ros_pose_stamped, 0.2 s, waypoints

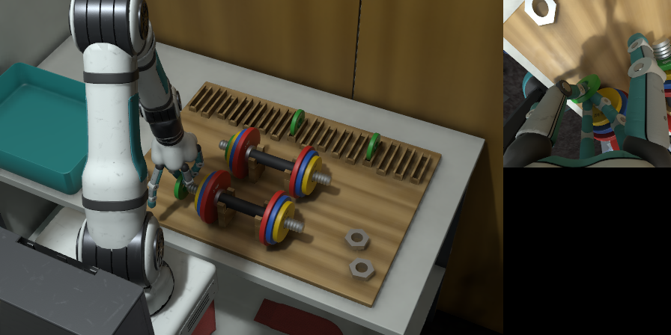R 457 153 113, 16 0 -99, 0 -100 0, 7, tips 0 -11 146, 91 -29 145, 6 9 146, -6 10 146, -89 -29 145. Base. Camera -482 -537 1354, 60 33 -73, 45 -89 -3
pose: {position: {x: 0.4570, y: 0.1526, z: 0.1126}, orientation: {x: -0.997, y: 0.002, z: -0.080, w: 0.000}}
gripper: {position: 0.0066}
thumb: {thumb_x: 0.0000, thumb_y: -0.0113, thumb_z: 0.1460}
index: {index_x: 0.0910, index_y: -0.0290, index_z: 0.1449}
middle: {middle_x: 0.0058, middle_y: 0.0094, middle_z: 0.1458}
ring: {ring_x: -0.0063, ring_y: 0.0096, ring_z: 0.1455}
little: {little_x: -0.0890, little_y: -0.0293, little_z: 0.1451}
base: {forward: 0.0000, left: 0.0000, turn_left: 0.000}

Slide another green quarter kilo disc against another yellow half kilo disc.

pose: {position: {x: 0.4596, y: 0.1450, z: 0.1126}, orientation: {x: -0.997, y: 0.002, z: -0.080, w: 0.000}}
gripper: {position: 0.0124}
thumb: {thumb_x: 0.0000, thumb_y: 0.0147, thumb_z: 0.1260}
index: {index_x: 0.0909, index_y: -0.0289, index_z: 0.1449}
middle: {middle_x: -0.0062, middle_y: -0.0146, middle_z: 0.1268}
ring: {ring_x: 0.0057, ring_y: -0.0104, ring_z: 0.1285}
little: {little_x: -0.0889, little_y: -0.0294, little_z: 0.1452}
base: {forward: 0.0000, left: 0.0001, turn_left: 0.000}
